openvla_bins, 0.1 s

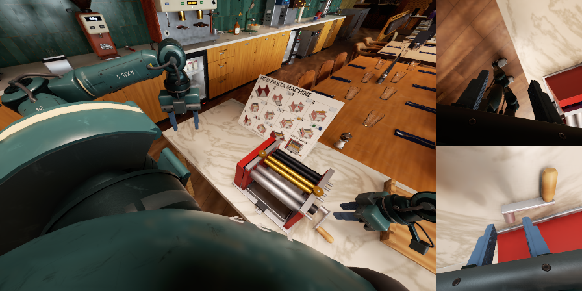R 411 218 483, -24 43 87, -81 41 -42, 40. L -109 -66 493, 0 70 72, 99 -9 8, 60. Base. Head 48 46. Camera 572, 0 -69 -72

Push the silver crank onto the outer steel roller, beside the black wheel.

128 128 129 128 129 128 92 128 128 128 128 128 128 138 128 128 128 128 128
